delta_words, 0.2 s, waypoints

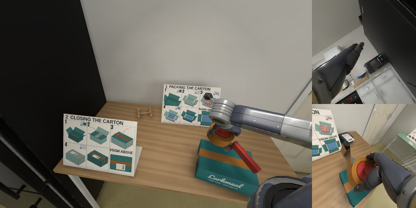R 297 463 428, -8 97 24, 95 0 31, 96, tips 15 -8 123, 21 108 122, 4 109 126, -12 105 122, -28 101 104. L -630 351 0, -78 50 37, 45 87 -21, 29, tips 55 -104 74, 27 -143 97, 5 -153 102, -18 -145 97, -40 -123 85. Base. Head -20 36. Camera 737, 0 58 81, 100 0 0

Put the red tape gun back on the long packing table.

R up 1 tipaway 0 close 9t498533501i498475504m502477501r502490502l500501499 L right 0 close 1i500500500r500500500 B507511556 E500500
